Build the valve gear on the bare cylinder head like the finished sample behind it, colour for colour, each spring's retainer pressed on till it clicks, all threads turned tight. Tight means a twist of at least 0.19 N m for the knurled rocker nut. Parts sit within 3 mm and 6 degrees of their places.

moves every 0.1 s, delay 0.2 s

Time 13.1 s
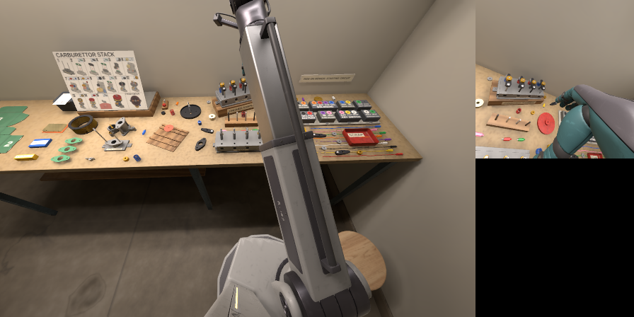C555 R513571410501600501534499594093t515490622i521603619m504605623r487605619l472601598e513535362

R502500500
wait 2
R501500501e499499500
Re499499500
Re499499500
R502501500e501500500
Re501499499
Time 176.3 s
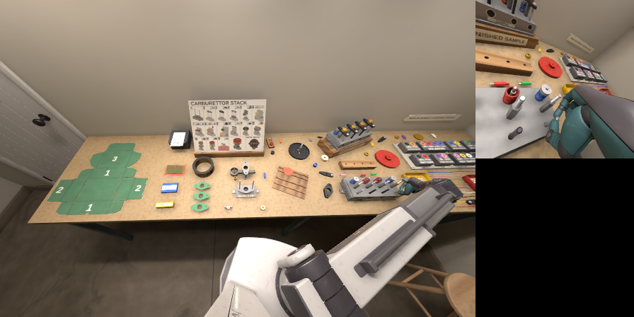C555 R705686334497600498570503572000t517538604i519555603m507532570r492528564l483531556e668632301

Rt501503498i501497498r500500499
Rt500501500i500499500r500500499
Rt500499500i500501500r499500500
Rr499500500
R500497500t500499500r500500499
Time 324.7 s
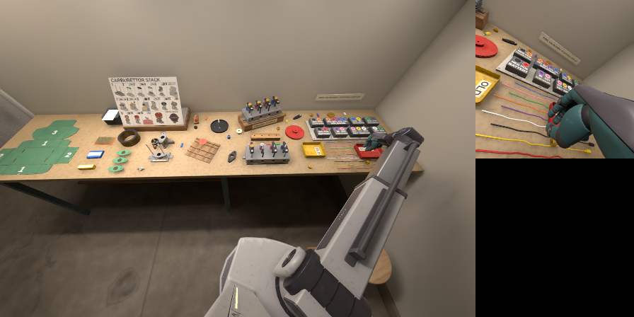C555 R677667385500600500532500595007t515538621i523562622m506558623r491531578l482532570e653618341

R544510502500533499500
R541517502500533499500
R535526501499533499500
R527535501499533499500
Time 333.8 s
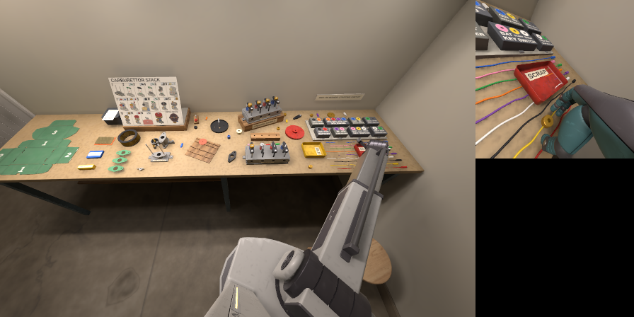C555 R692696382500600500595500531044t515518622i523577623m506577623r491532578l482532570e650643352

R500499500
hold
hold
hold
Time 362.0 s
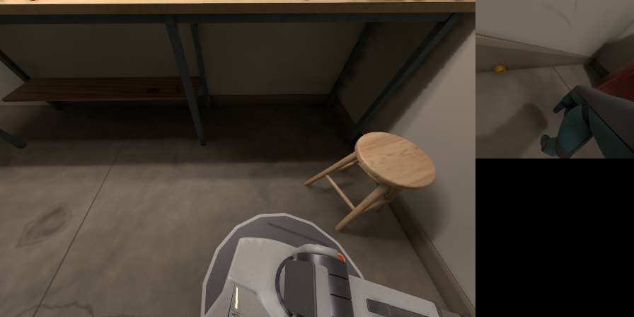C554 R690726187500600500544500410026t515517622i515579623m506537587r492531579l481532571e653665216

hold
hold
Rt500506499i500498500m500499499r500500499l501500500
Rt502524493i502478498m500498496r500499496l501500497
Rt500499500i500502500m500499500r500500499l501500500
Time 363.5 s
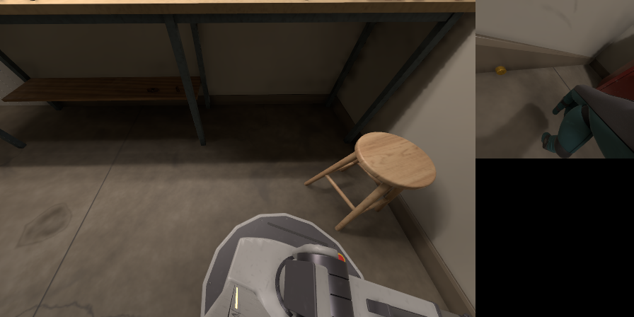C554 R690726187501600500544500410020t515521622i515575623m506536587r492531578l482532570e652665216

R513501502503506493500
R517502502504508490500
R518502503505509488500
R519502503504509487500
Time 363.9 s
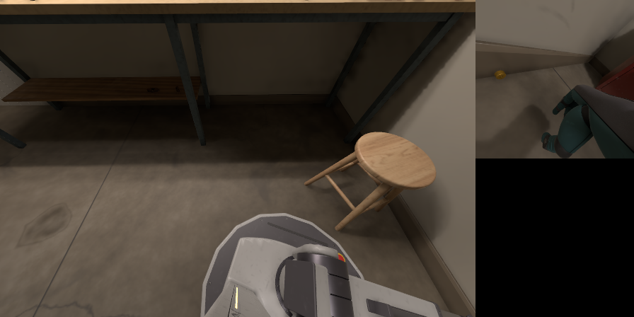C554 R693726187506600503540500408020t515521622i515575623m506536587r492531578l482532570e654666215

R519502503504509487500
R519503503504509487500
R519503503503509487500
R519503503502509487500
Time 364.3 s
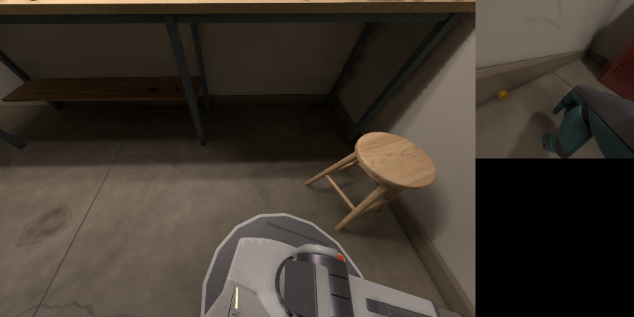C554 R702727189525596508527500404020t515521622i515575623m506536587r492531578l482532570e657669216

R520503504502509486500
R521504504501509486500
R523506504501508487500
R529510503501506487500
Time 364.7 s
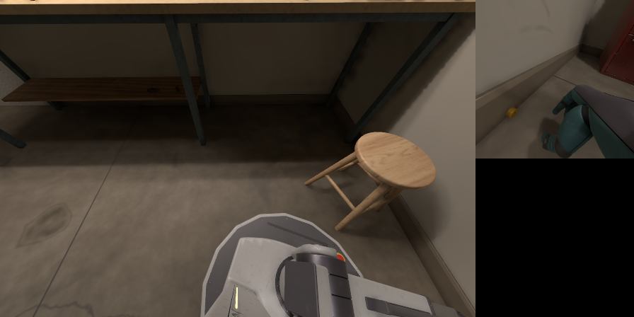C554 R712728190545589507514501401020t515521622i515575623m506536587r492531578l482532570e660674218

R532514502501505487500
R529514501500503490500
R522511501500501493500
R512505500
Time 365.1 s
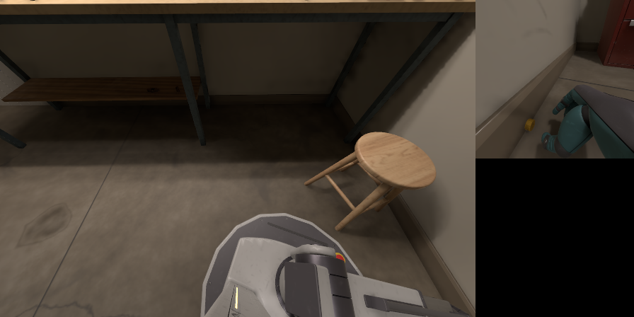C554 R725732191562578503504501400020t515521622i515575623m506536587r492531578l482532570e668684221

hold
R500499500
hold
hold
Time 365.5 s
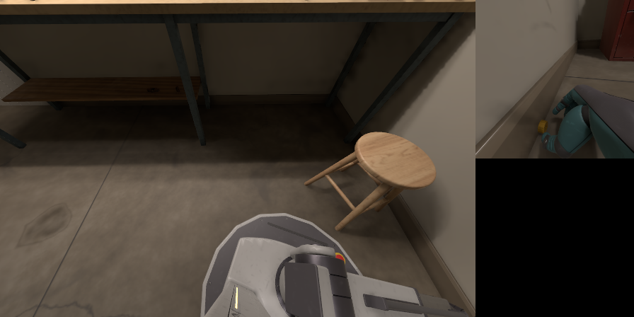C554 R731735191567574503503501400020t515521622i515575623m506536587r492531578l482532570e672688222

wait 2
R501500500
R502502500
R503503500
R504503500
R504503501
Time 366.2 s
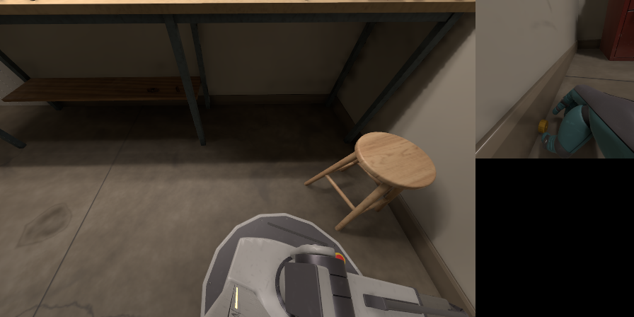C554 R732736191567574503503501400020t515521622i515575623m506536587r492531578l482532570e673689222

R504504501
R504504500
R504503500
R503503500
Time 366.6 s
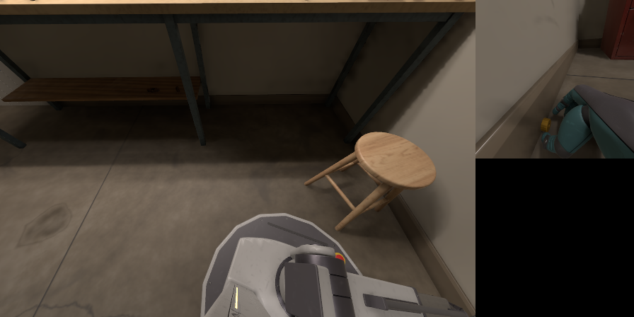C554 R733738192567574503503501400020t515521622i515575623m506536587r492531578l482532570e675691222

R503504500
R503503500
R503502500
R503502500
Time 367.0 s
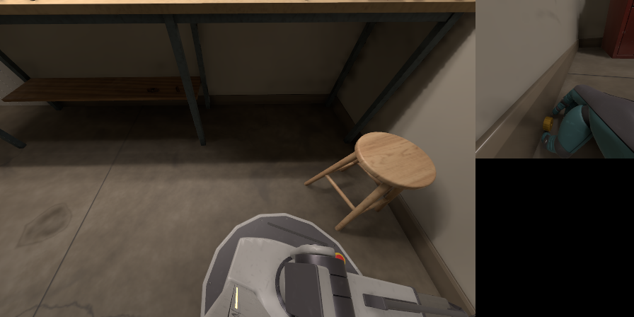C554 R735740192567574503503501400020t515521622i515575623m506536587r492531578l482532570e676692222

R502502500
R502501501
R502501501
R501501500
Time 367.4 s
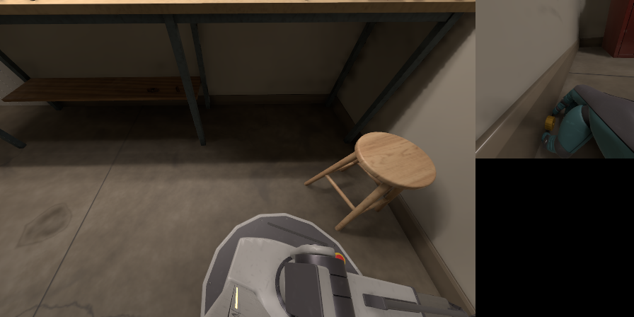C554 R736741192567574503503501400020t515521622i515575623m506536587r492531578l482532570e677694222

R501501500
R501501500
R500499500
Rt501499500
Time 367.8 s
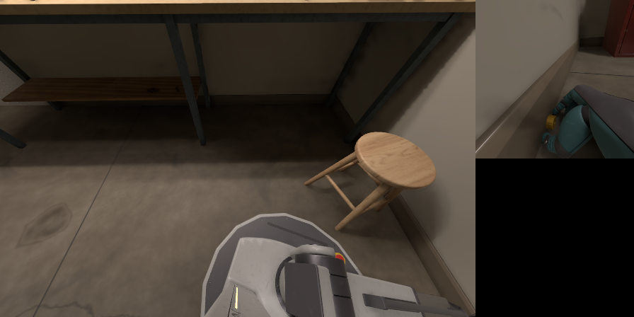C554 R737741192567574503503501400020t514520622i515575623m506536587r492531578l482532570e678694222

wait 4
Rt501500500
Rt501504500i500497500
R499499500i500496500
Rt501505500i500496500
Rt500504500i500496500
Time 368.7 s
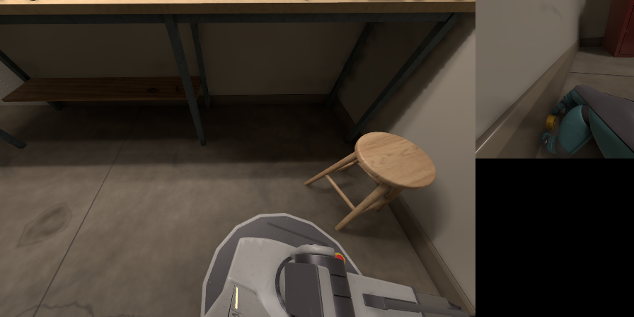C554 R737741192567574503503501400020t515521622i515574623m506536587r492531578l482532570e678694222

Rt500504500i500496500
Rt500504500i500496500
Rt500504500i500495499
Rt499504500i500495499
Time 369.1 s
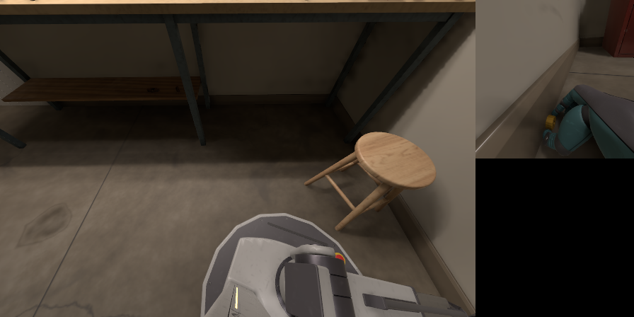C554 R736741192567574503503501400012t515526622i515569623m506536587r492531578l482532570e678694222

Rt499504500
Rt500504499i500498500l501500500
Rt501509497i501493499m500499496r500499496l501500497
Rt502513495i502488497m500498496l502499496
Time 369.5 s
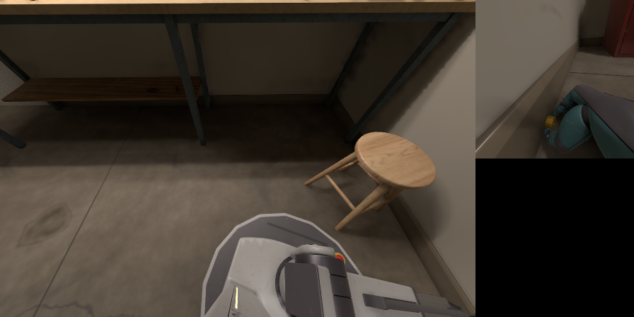C554 R736741192567574503503501400007t515529622i515565622m506536587r492531578l482532570e678694222

Rt502511496i502487497m500498496r500499496
R500499500500499500500t501512496i502486497m500498496r500499496l502500496
Rm500498496r500499496l502500496
Rm500499496r500499496l501499496
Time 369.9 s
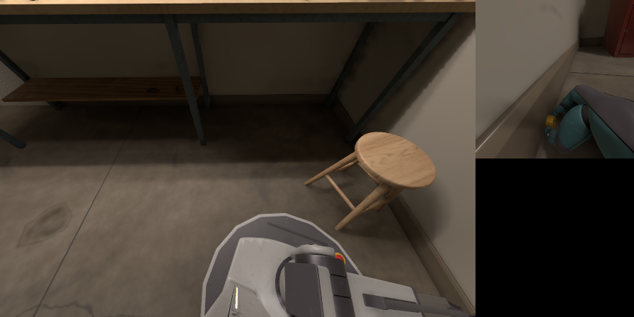C554 R736741192567574503503501400004t515531621i516565622m506535583r492531574l483531567e678694222

Ri502487497m500499496r500499496l501499496
Rt502512496m500499496r500499496l500500496
Rm500499496r500499496
Rm500499496r500499496l500500498
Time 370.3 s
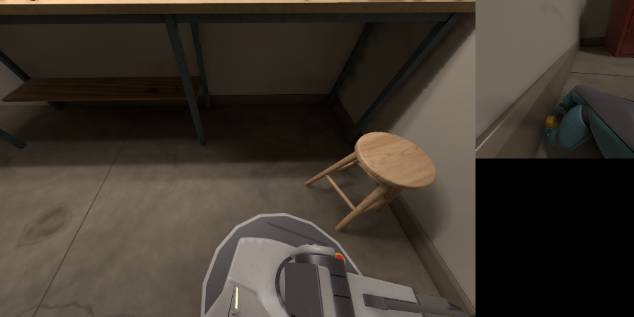C554 R736741192567574503504501400003t515531621i515565623m507533577r492529570l484530561e678694221

hold
Rm500500497r500500497l501501499
R500499500500501500500
Rm500500497
hold
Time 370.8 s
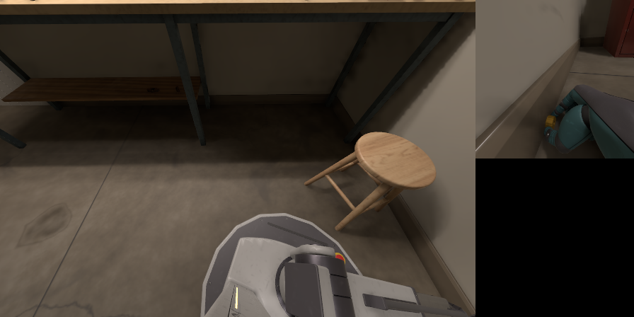C554 R736741192567574503504501400003t515530622i516564622m507532573r492528566l483530557e678694221

R493495500499499501500m500500498r499501498
R482489500499498502500
R474486499499497506500
R472487498499495511500
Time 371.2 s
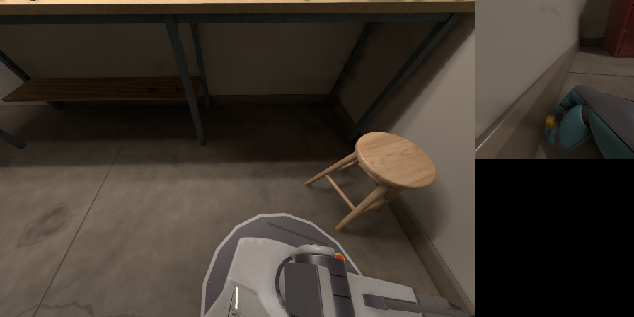C554 R736741192566575503503501400003t515530622i516564622m507532570r492528565l484531557e677693222

R472489498499493514500
R474491499498493515500
R478493499498493515500
R484495499498492515500
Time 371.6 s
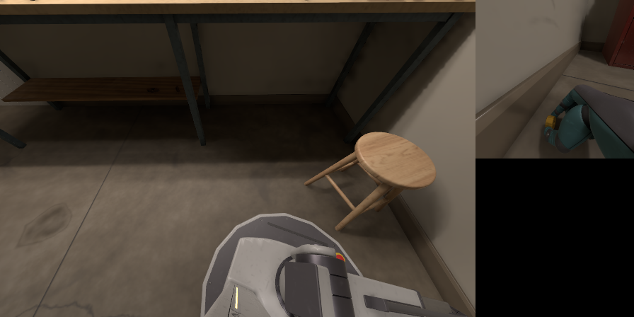C554 R723736191554584506511500401003t515530622i516564622m507532570r492529565l483531557e668684220

R488496499497492515500
R490497499496492515500
R492498499496492515500
R494498500496492514500
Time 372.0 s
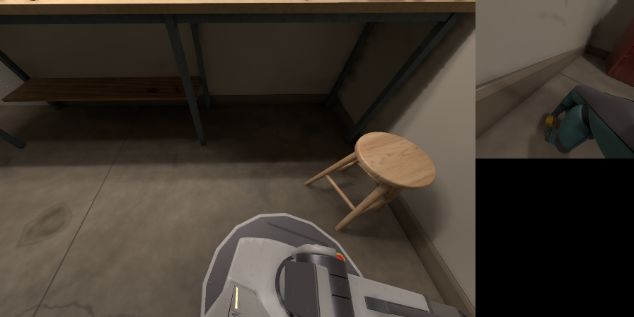C554 R714734191533594507522500402003t516530622i516564622m507532570r492529565l483531557e666677218

R494498501495492514500
R494499500495492514500
R494500500494492514500
R494499501494492514500
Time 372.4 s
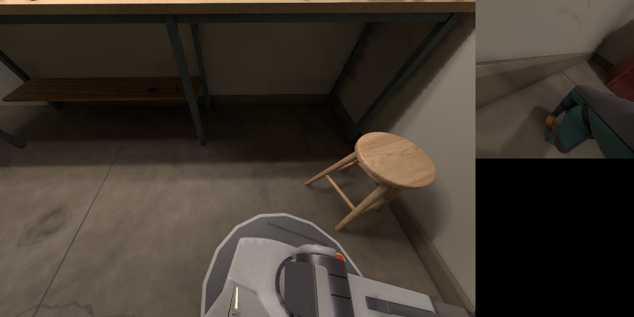C554 R710734190514599505533500405003t516530622i516564622m507532570r492529565l483531557e669674218

R494499501493491514500
R495499501493492513500
R495500501493492513500
R494500501492492513500
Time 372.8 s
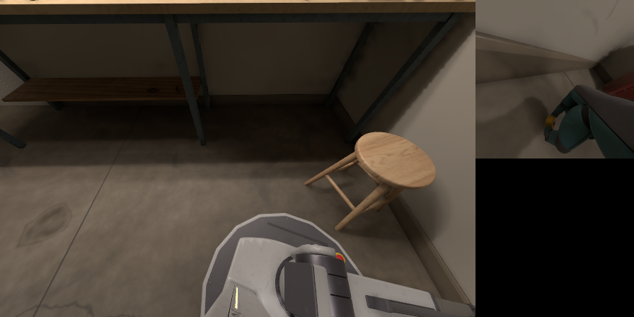C554 R706734190489599494546500411003t516530622i516564622m507532570r492529565l483531557e673674220

R493500501492492512500
R493500501492492512500
R494502501491492513500
R494504502490493512500
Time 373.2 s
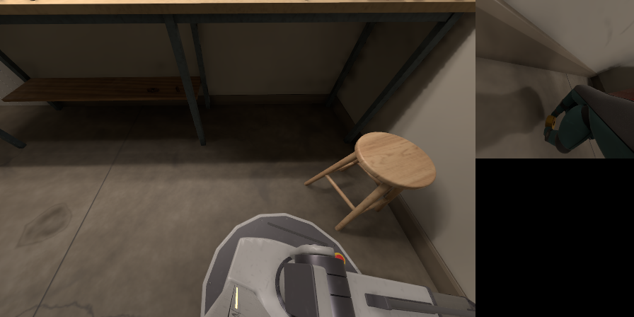C554 R703734190474595482555500416003t516530622i516564622m507532570r492529565l483531557e676675224

R494506502490494512500
R495508502490494512500
R497512501490495511500
R499516501491497510500
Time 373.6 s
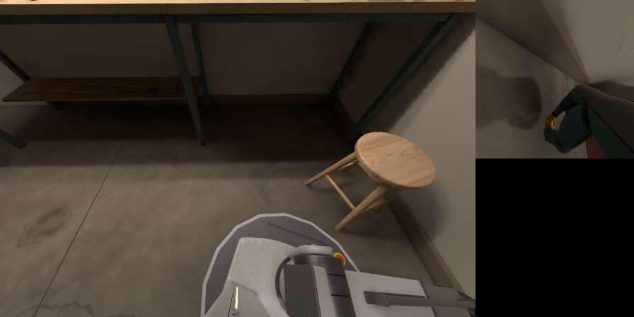C554 R700735190458583464565500424003t516530622i516564622m507532570r492529565l483531557e678681230

R500513501494499507500
hold
hold
hold
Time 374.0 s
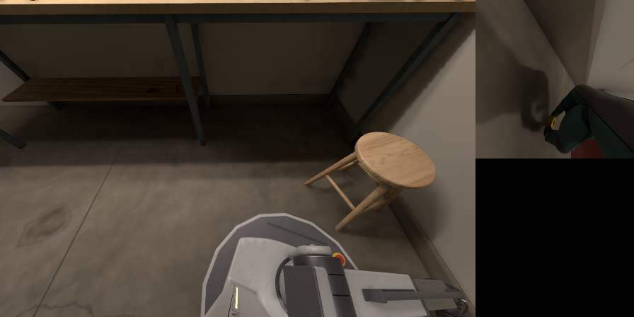C554 R699741190449571452569500427003t516530622i516564622m507532570r492529565l483531557e681691234

R500500500
R500501500
R500502500
R500502500
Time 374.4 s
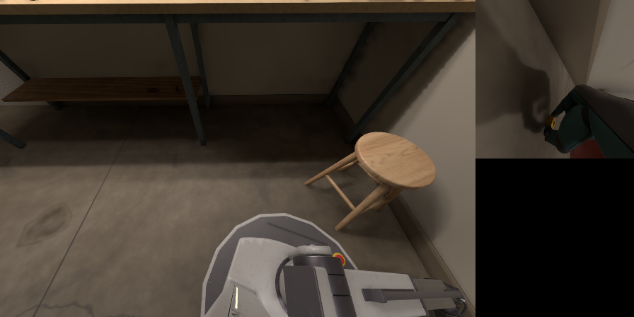C554 R699741190449571452569500427003t516530622i516564622m507532570r492529565l483531557e681691234

R500501500
R500501500
R500501500
R500501500
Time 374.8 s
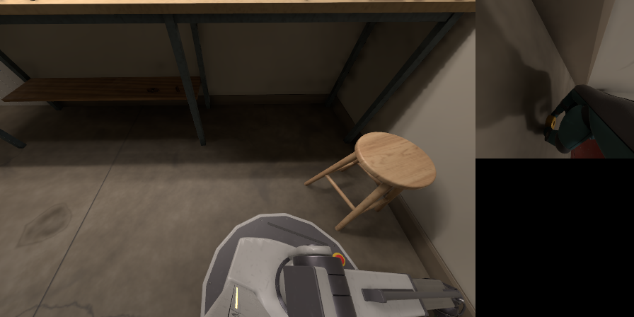C554 R699742190449571452569500427003t516530622i516564622m507532570r492529565l483531557e681692234

R500499500
hold
hold
hold
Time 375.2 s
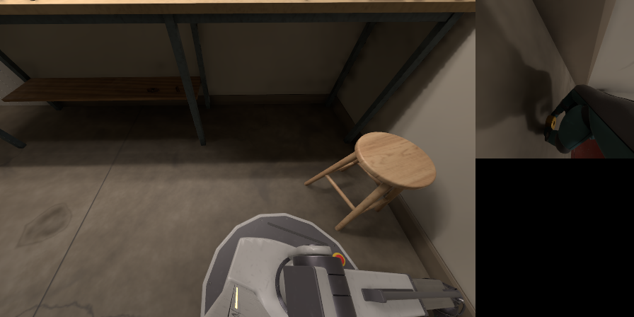C554 R699742190449571452569500427003t516530622i516564622m507532570r492529565l483531557e681692234

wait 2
Rt500508498i501492499r500500499
Rt500501500i500499500r500500499l500499500
Rt500499500i500501500r499500500l499500500
Rr499500500l500501500
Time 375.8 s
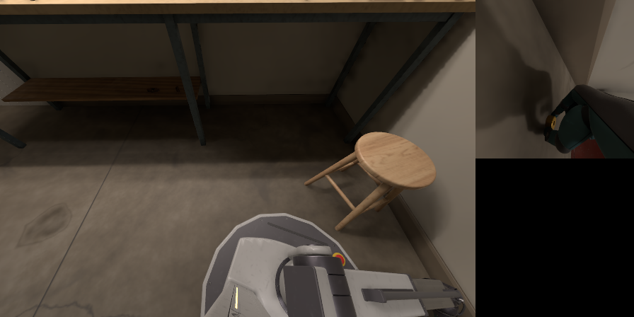C554 R699742190449571452569500427003t516530622i516565623m507532570r492529565l483531557e681692234

Rt500499500i500501500r500501500l501500500
Ri500501500r501500500l501500500
Rt500496500i500504500
Rt500490500i500509500m500500503r500500503l500500502
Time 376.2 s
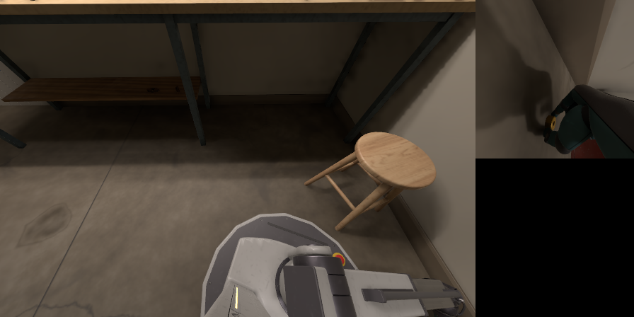C554 R699742190449571452569500427006t515528622i516566623m507532570r492529565l483531556e681692234

Rt500491500i500509500m500502510l500500508
Rm500501508r499501509l500500510
Rm500503511l500500505
Rr499502506l500500505
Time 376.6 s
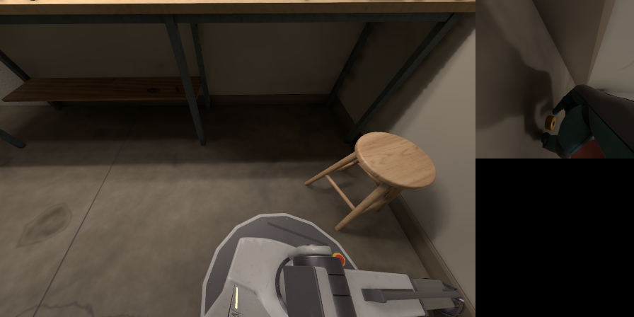C554 R699742190449571452569500427018t515520622i516574623m507532573r492529567l483531559e681692234

Rm499503507r500501503l500500504
Rm499501503r500501503l500501506
Rm500501502l500502504
Rl500501502
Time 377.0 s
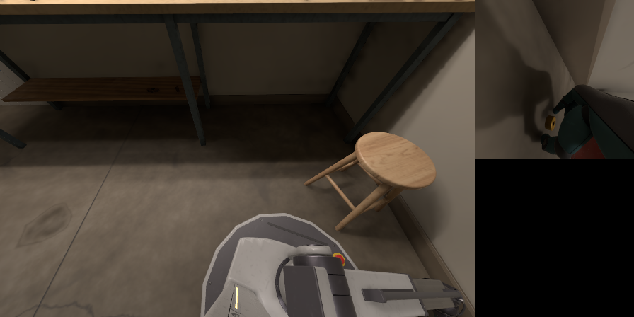C554 R699742190449571452569500427022t515518622i516576623m507535584r491531576l482531567e681692234

R501497501501500499500l500501501
R502492502504500495500
R503488503507500492500
R501489502509500490500
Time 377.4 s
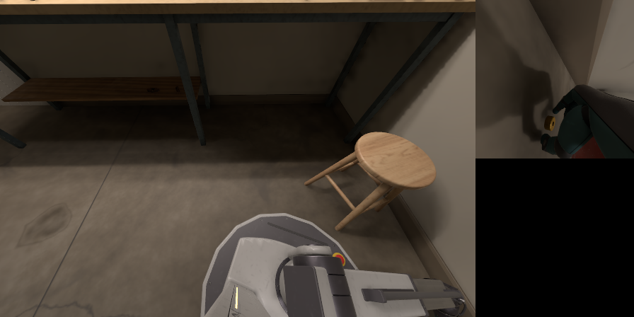C554 R699741191450573453569500427023t515518622i516576623m507536586r491531578l482532570e681691234

R500491500510500488500
R499493498511500488500
R497494497511501488500
R497495497511501488500
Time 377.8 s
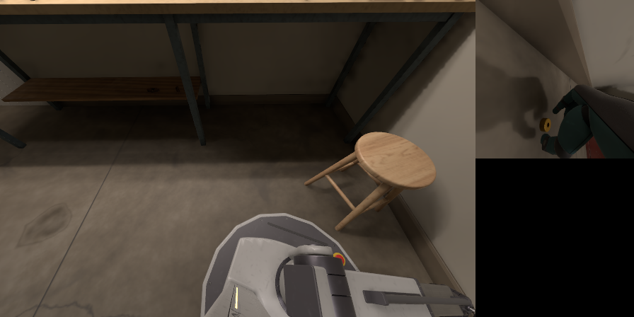C554 R700738191463586464569500427023t515518622i516576623m507536586r491531578l482532570e676683230

R497496497511500488500
R496496497511500488500
R496496497511500488500
R496497496511500488500
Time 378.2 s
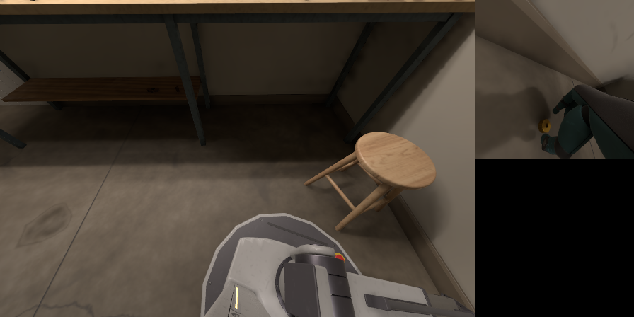C554 R699736191479596480568500427023t515518622i516576623m507536586r491531578l482532570e667677223

R496498496510500489500
R497498497508500491500
R498498498506500494500
R499499499503500497500
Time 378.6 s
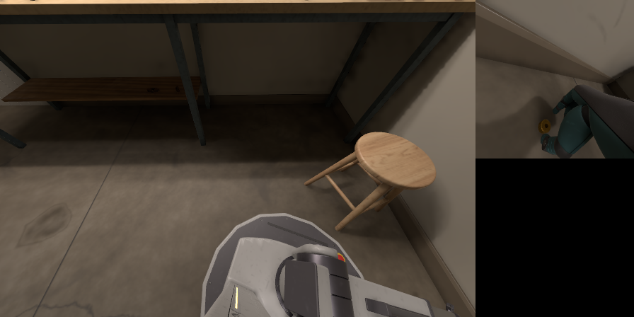C554 R698735190496600496568500427023t515518622i516576623m507536586r491531578l482532570e658674216

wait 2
Ri499500500
Rt500498500i500503500m499501503
Rt500491502i501511500m498510517
Rt500481501i504519498m498528531
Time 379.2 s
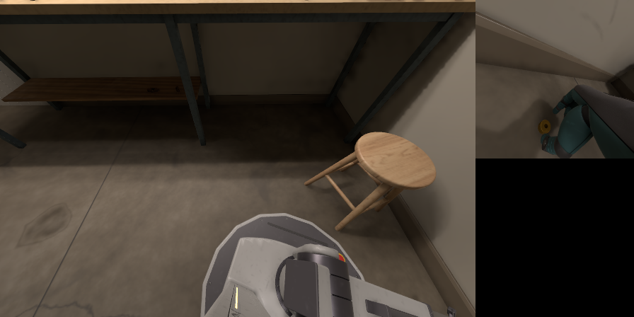C554 R698735189500600500568500427023t515518622i515577623m507536586r491531578l482532570e655674213

Rt500476500i507522497m502557532
Rt500481498i505516496m502550519
Rm500538505
Rt500496499m500519499
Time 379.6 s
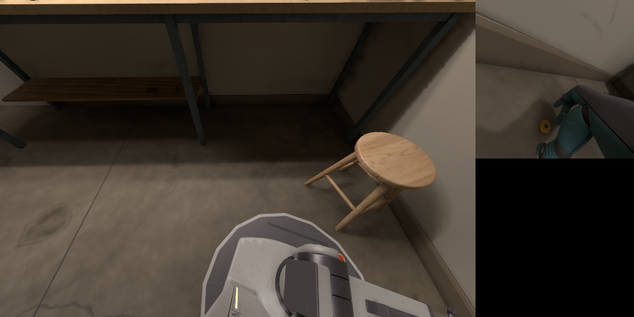C554 R698735189500600500568500427064t515501623i520595621m506565618r491531578l482532570e655674213

hold
Rt500502500i500499500m500500499
Rt500506500i500496501m500493500
Rt500509500i500493502m500490500
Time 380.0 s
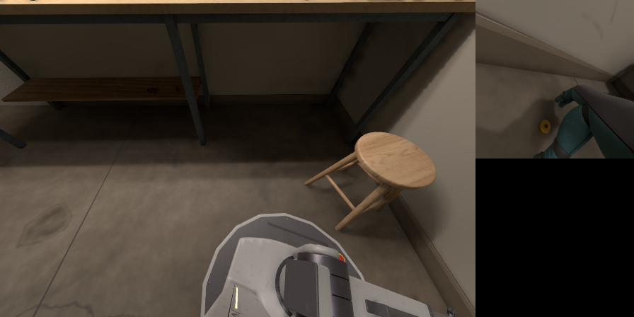C554 R698735189500600500568500427093t515490622i524604619m506604623r491531578l482532570e655674213

Rt500510500i500491502m500489500
Rt500511500i500493502m500489500
Rt500511500i500493502m500489500
Rt500511500i500492501m500489500
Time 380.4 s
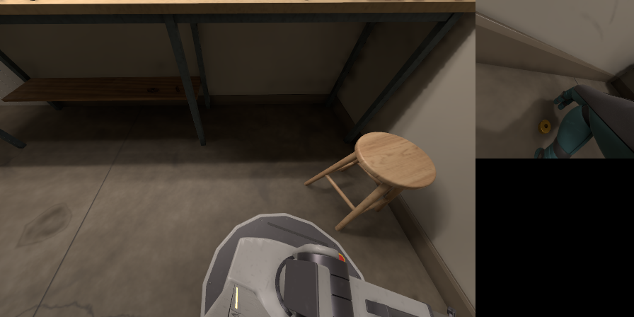C554 R698735189500600500568500427081t515499622i523597621m506594623r491531578l482532570e655674213

Rt500508500i500490501m500490500
Rt500506500i500490500m500495500
Rt500505500i500494500m500496500
Rt500505500i500495500
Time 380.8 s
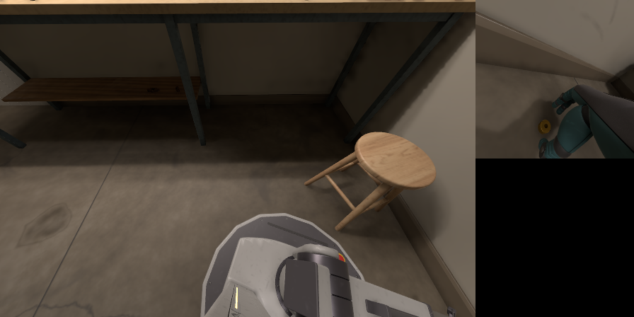C554 R698735189500600500568500427059t515511622i523588623m506582623r491531578l482532570e655674213

Rt500498500m500498500
Rt501514497i499488499m500490498r500499497l501500499
Rt500498500i500498500m500501500r500500499l500500501
Rt499500500m500503500
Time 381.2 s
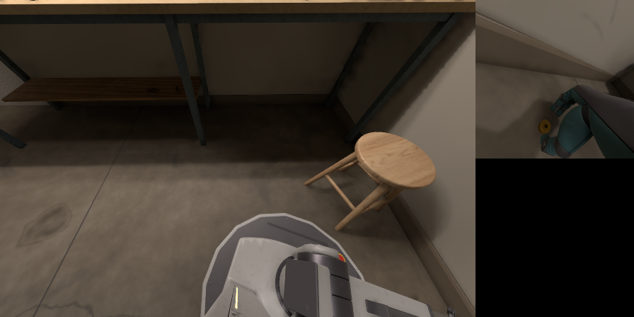C554 R698735189500600500568500427045t515517622i523579623m506576623r491531578l482532570e655674213

Rm500505501
hold
hold
Rt500501500i500499500m500499500
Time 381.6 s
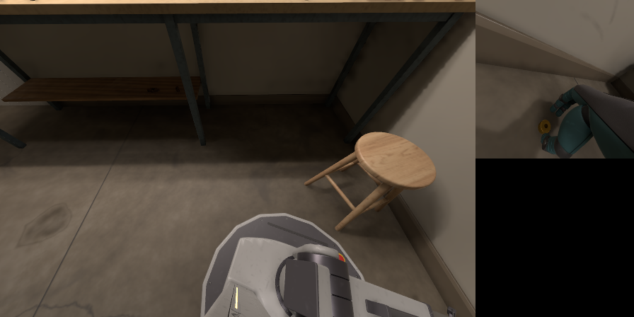C554 R698735189500600500568500427043t515519622i523576623m506577623r491532578l482532570e655674213

R500501501t500502500
R500503501t501511498i500495500m500495499r500499498l501500499
R499505501t500501500i500498500m500498500r500499500l500500501
R499505501t501507499i500496500m500495499r500499499l501500500
R500505500t500496501i500501500m500501500r500500501l500501501
R500505500
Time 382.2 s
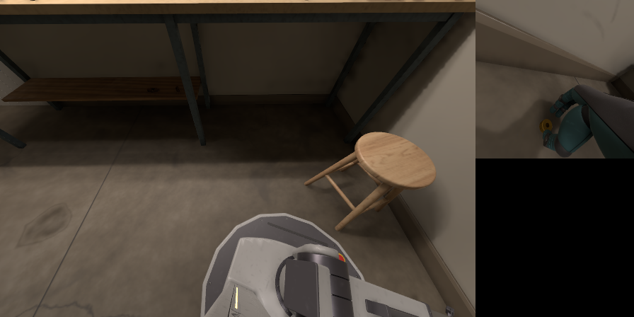C554 R698737190499600500568500427033t515525621i523573623m506573622r491531578l482532570e655675213

R500505500m500502501
R500505500r500500499
R500505500r500500499
R500505500
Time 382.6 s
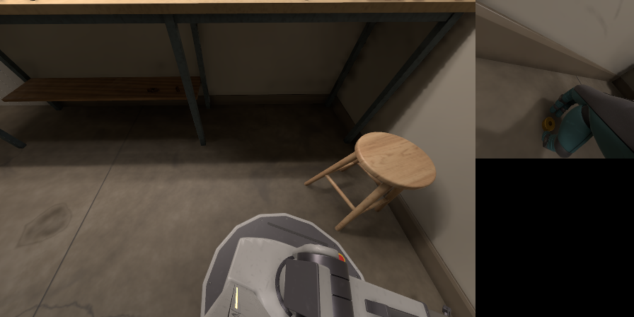C554 R698739190500600500568500427036t515522622i523574623m506574622r491531579l482533570e655677213

R500504500
R500502500
R500502500
R500502500
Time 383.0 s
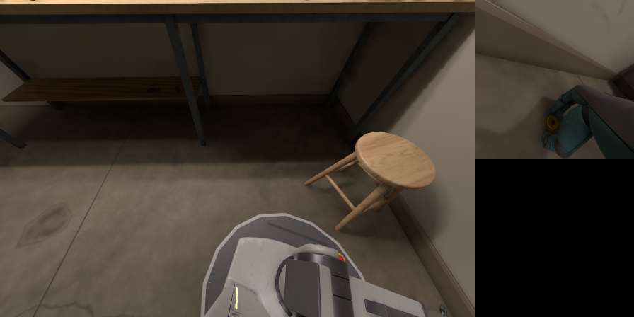C554 R698742190500600500568500427038t515521622i523574623m506574623r491531578l482533570e655680213

R500499500
hold
hold
hold
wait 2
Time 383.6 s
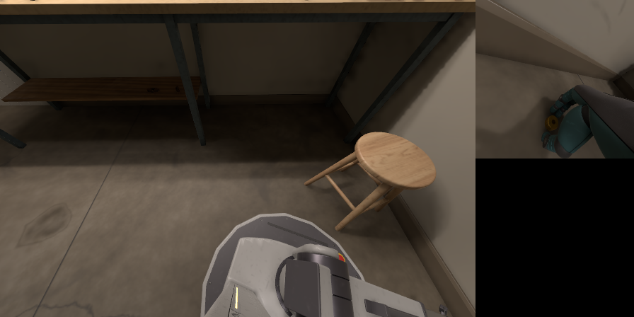C554 R698742190500600500568500427038t515521622i523574623m506574623r491531578l482533570e655680213

Rt500501500i500499500m500498500
R500499500t500505500i500495500m500495500
Rm500495500
Rt500504500i500495500m500495500
Rt500504500i500495500m500495500
Ri500495500m500495500
Rt499504500i500495500m500495500
